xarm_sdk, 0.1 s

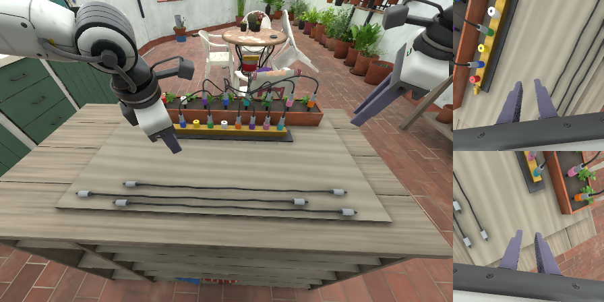R 507 -329 192, 28 3 -96, 82 -53 23, 26. L 474 137 130, 29 -4 -96, -85 -47 -24, 25. Base. Head 0 46. Camera 150 0 434, 70 0 -72, 0 -100 0
right.set_servo_cartesian([506.6, -329.3, 192.0, 166.7, -10.0, 59.7])
right.set_gripper_position(173)
left.set_servo_cartesian([473.7, 136.7, 129.7, -166.0, -9.9, -63.6])
left.set_gripper_position(169)
base.move(0.0, 0.0, 0.0)
head.move(0.0, 45.9)

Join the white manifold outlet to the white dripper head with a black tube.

right.set_servo_cartesian([480.3, -322.6, 173.1, 167.5, -1.9, 63.6])
left.set_servo_cartesian([449.9, 166.5, 120.0, -166.9, -1.4, -67.5])
base.move(-0.1, 0.0, 0.0)
head.move(0.1, 45.8)
